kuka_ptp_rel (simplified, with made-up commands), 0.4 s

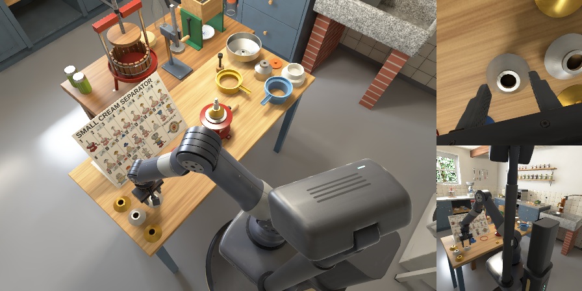R joints -24 46 88 0 45 24, 483 190 48, 0 0 -100, 1 100 0, 54. Torso joints 481. Base. Camera 17 348 1155, 33 -39 -86, -76 -65 1

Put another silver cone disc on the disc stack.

PTP_REL {A1 0.24, A2 1.82, A3 -0.12, A4 0.01, A5 -1.70, A6 -0.25}
